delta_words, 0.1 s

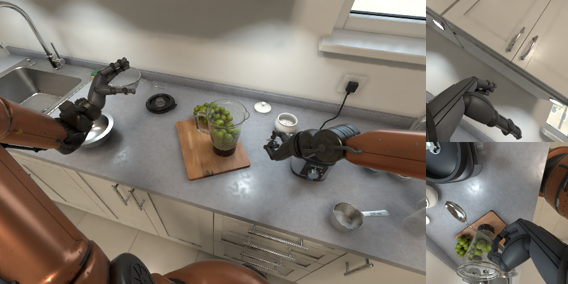R 167 465 421, -36 21 91, -23 92 -30, 0, tips 14 32 90, 16 41 90, 5 38 53, -8 36 47. L -224 308 496, 94 -13 31, 34 34 -88, 81, tips 13 10 103, 18 -89 104, 3 -89 105, -11 -90 102. Camera 659, 0 76 66, 100 0 0

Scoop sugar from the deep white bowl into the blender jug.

R right 2 up 6 away 33 tipnear 1 cw 9 tipleft 4 open 1t502513493i503488491r500500500 L right 0 tipaway 0
